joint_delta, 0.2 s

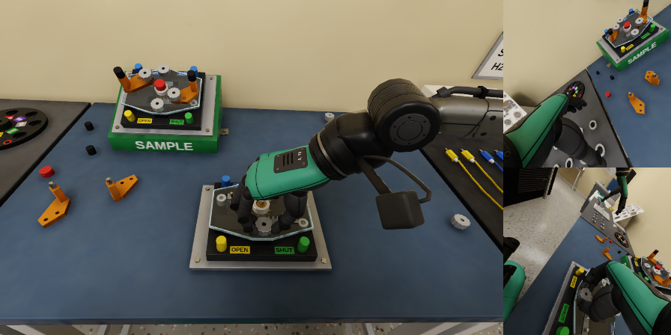R joints 143 75 -128 140 104 -45 -9, 364 -113 71, 1 4 -100, 37 93 4, 17, tips 17 31 124, 25 62 125, 6 65 124, -10 43 56, -22 42 51. L joints 56 84 -23 116 82 -76 20, 495 346 154, 0 0 -100, -99 17 0, 96, tips 15 12 123, 21 -106 124, 4 -106 125, -13 -107 122, -28 -104 102. Torso joints 181. Base. Head -16 32. Camera 175 -24 379, 69 -23 -68, -26 -96 6

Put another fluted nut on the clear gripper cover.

R491494508486530496454486t500511497i499495499m500494498r499500500l500500500 L500498499499499499500500t500500500m500500500 E499500
